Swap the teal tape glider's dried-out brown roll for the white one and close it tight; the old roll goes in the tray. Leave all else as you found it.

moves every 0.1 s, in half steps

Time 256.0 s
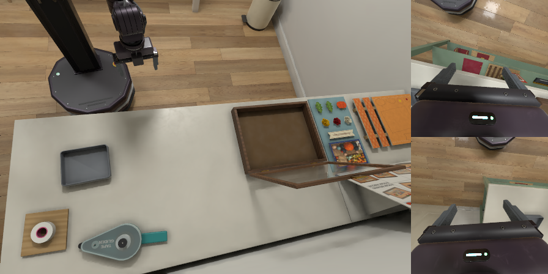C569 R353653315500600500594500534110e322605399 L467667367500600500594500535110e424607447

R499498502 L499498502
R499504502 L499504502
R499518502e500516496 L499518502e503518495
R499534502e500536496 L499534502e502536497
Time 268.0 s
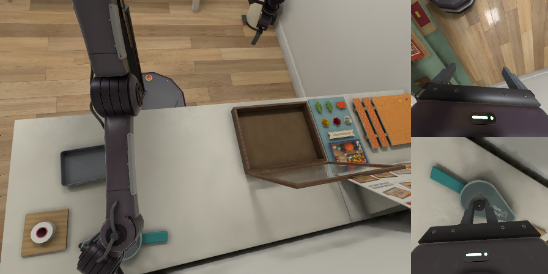C569 R468683224500600500424500435025e469607309 L594685448500600500531500595110e505626463

R500508504500470500500
R500508504500466500500
R500508504500468500500
R500508504500476500500
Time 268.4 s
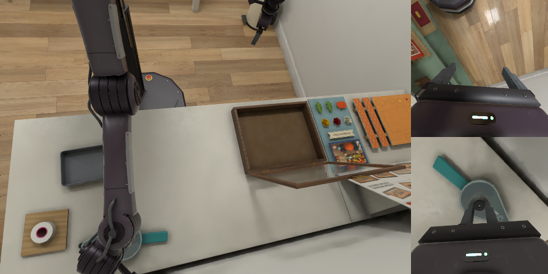C569 R468683224500600500441500419025e468608310 L594685448500600500531500595110e505626463

R500508504500486500500
hold
hold
hold
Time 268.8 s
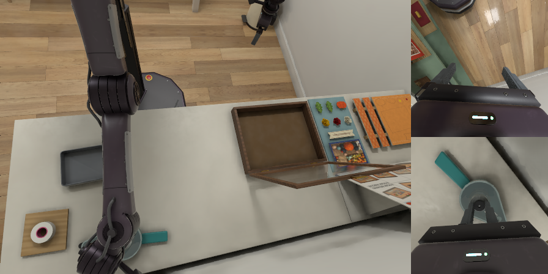C569 R468683224500600500446500416025e467608310 L594685448500600500531500595110e505626463

R500506504500490500500
R500506504500478500500
R500506504500446500500
R499506502500414500500
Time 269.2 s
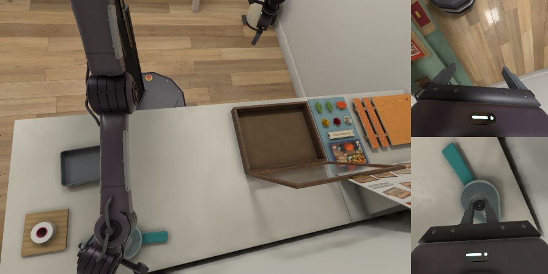C569 R468683224500600500474500404025e466609311 L594685448500600500531500595110e505626463

R499506502500400500500
R501506503500398500500
R501506503500398500500
R501506503500396500500
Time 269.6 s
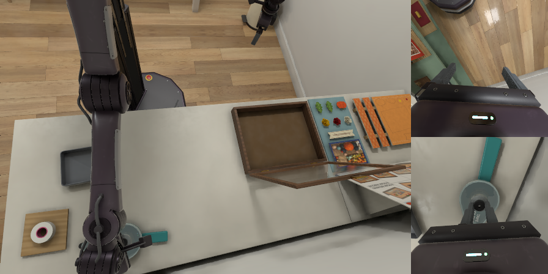C569 R468683223500600500548500412025e462611312 L594685448500600500531500595110e505626463

R501506503500396500500
R500506504500398500500
R500506504500398500500
R501506505500398500500e477490488
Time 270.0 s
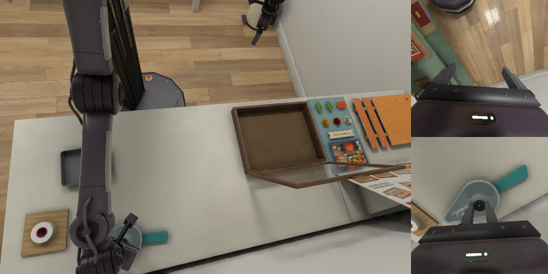C569 R468683223500600500596500472025e458610311 L594685448500600500531500595110e505626463

R501506505500396500500
R501506505500396500500
R501506505500398500500
R500506507500398500500
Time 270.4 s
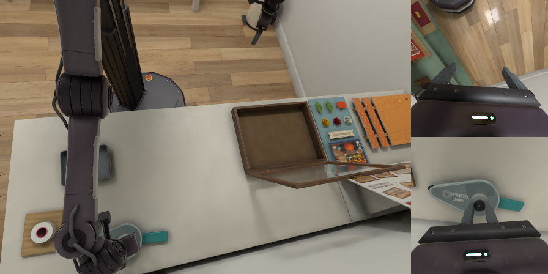C569 R469683223500600500588500547025e454606307 L594685448500600500531500595110e505626463

R500506507500396500500
R500506507500396500500
R499506506500398500500
R499506506500398500500
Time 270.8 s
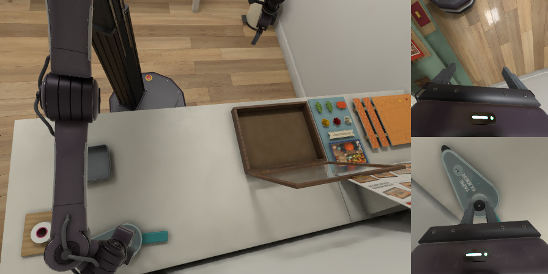C569 R469683223500600500530500596025e450601302 L594685448500600500531500595110e505626463

R498506508500396500500
R498506508500398500500
R498506508500398500500
R498506508500396500500
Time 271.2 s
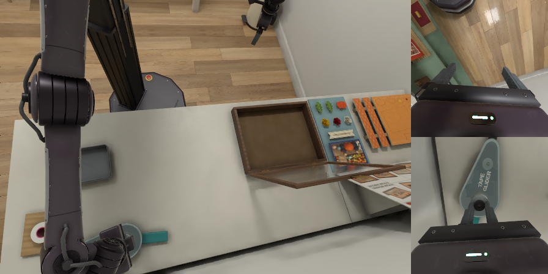C569 R469683224500600500454500589025e449595297 L594685448500600500531500595110e505626463

R496506507500396500500
R496504507499402502500
R497502505499424502500
R497500505500452500514
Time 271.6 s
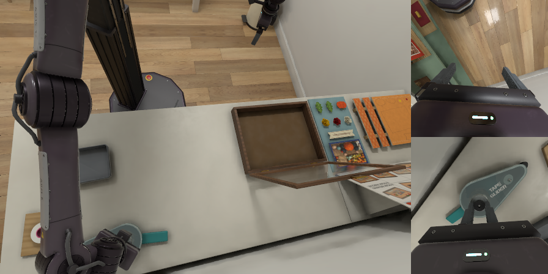C569 R469683224500600500410500544025e449591295 L594685448500600500531500595110e505626463

R497500505500476500512
hold
R497500505500498500500
R500498504500504500500
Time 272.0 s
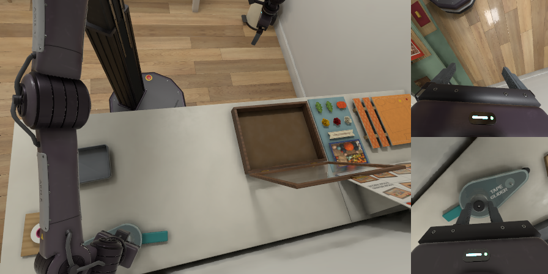C569 R468683224500600500408500538037e448591295 L594685448500600500531500595110e505626463

R499496502500534500500
R499494502500568500500e505512508
R499494502500590500500
R498496503500602500500
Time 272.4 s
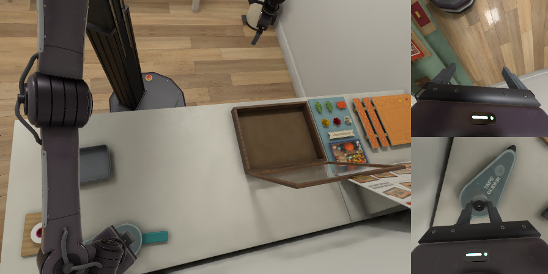C569 R468683224500600500441500581037e448593296 L594685448500600500531500595110e505626463

R496498502500606500500
R498498503500608500500
R499496502500608500500e506528520
R500498504500606500500
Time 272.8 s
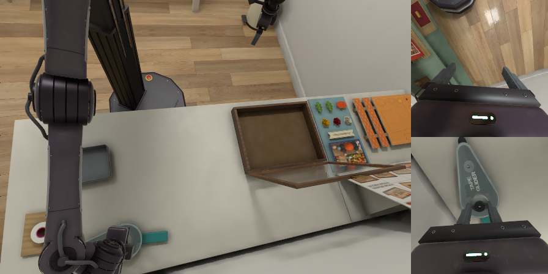C569 R468683224500600500520500598037e449598300 L594685448500600500531500595110e505626463

R500498504500608500500
R500498504499608502500
R500498504499606502500
R499498502500606500500
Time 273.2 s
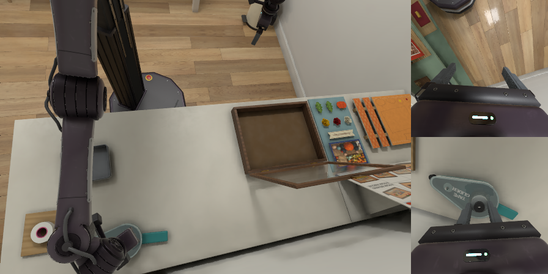C569 R468683224500600500586500551037e451605305 L594685448500600500531500595110e505626463

R499498502498608499500
R498498503500608500500
R500498504500606500500
R501498503499606502500
